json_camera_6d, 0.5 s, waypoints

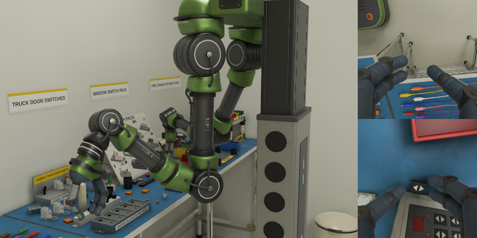R -45 203 2046, -2 99 10, -12 10 -99, 31, tips 0 -25 146, 12 23 147, -12 23 147. L -236 241 1019, 1 99 16, -63 13 -76, 26, tips 0 22 146, 12 -21 147, -12 -21 146. Base. Camera 545, -1 -99 -16
{"right": {"position": [-0.045, 0.203, 2.046], "rotation": [0.992, 0.030, -0.119, -0.122, 0.102, -0.987], "gripper": 0.031, "thumb": [0.000, -0.025, 0.146], "index": [0.012, 0.023, 0.147], "middle": [-0.012, 0.023, 0.147]}, "left": {"position": [-0.236, 0.241, 1.019], "rotation": [0.775, 0.091, -0.625, -0.632, 0.130, -0.764], "gripper": 0.026, "thumb": [0.000, 0.022, 0.146], "index": [0.012, -0.021, 0.147], "middle": [-0.012, -0.021, 0.146]}, "base": [0.000, 0.000, 0.000]}

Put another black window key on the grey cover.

{"right": {"position": [-0.045, 0.219, 2.049], "rotation": [0.992, 0.030, -0.121, -0.124, 0.101, -0.987], "gripper": 0.030, "thumb": [0.000, -0.024, 0.146], "index": [0.012, 0.023, 0.147], "middle": [-0.012, 0.023, 0.147]}, "left": {"position": [-0.236, 0.241, 1.019], "rotation": [0.775, 0.091, -0.626, -0.632, 0.130, -0.764], "gripper": 0.026, "thumb": [0.000, 0.022, 0.146], "index": [0.012, -0.022, 0.147], "middle": [-0.012, -0.021, 0.146]}, "base": [0.000, 0.000, 0.000]}
